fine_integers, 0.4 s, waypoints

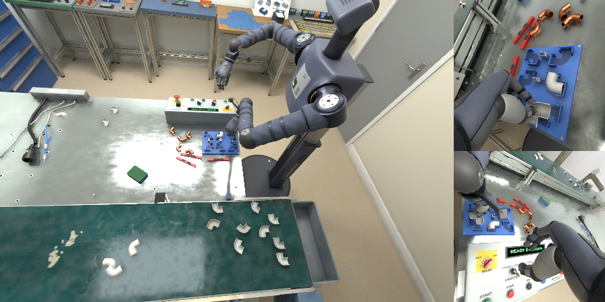R 451 -219 275, -1 0 -100, 51 86 0, 32, tips 15 23 125, 24 70 125, 7 70 125, -10 40 66, -21 39 60. L 380 -17 79, -9 -10 -99, -64 -75 14, 0, tips 15 -38 124, 17 -52 125, 7 -44 71, -10 -41 63, -22 -40 57. Base. Camera 507 752 1011, -9 -56 -83, -99 -2 13
45051,-21886,27491,-8230,-30217,25,3159,1504,2324,12469,2377,6951,12541,665,7014,12541,-952,3998,6598,-2083,3924,5978,38014,-1702,7850,28265,-10454,-816,0,1494,-3779,12409,1663,-5168,12501,660,-4363,7126,-951,-4112,6330,-2158,-3986,5721,0,0,0

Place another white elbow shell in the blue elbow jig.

45072,-21785,27576,-8234,-30222,-25,3161,1492,2336,12468,2375,6955,12539,662,7018,12538,-957,4098,6453,-2103,3926,5947,38021,-2216,6486,28225,-10434,-762,0,1487,-4084,12423,1674,-4907,12409,658,-4361,7175,-953,-4067,6364,-2139,-3937,5766,-1,2,-5
